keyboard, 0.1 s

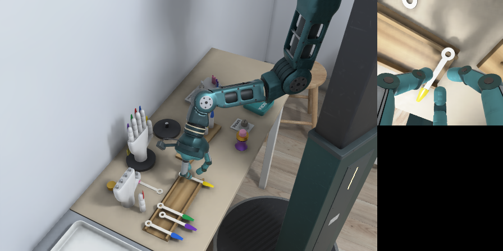R 9 949 790, 0 100 0, 46 0 89, 24, tips 0 -20 152, 17 10 152, -17 10 153. Base. Camera 997, 0 69 72, 100 0 0

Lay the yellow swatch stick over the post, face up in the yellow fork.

> f5
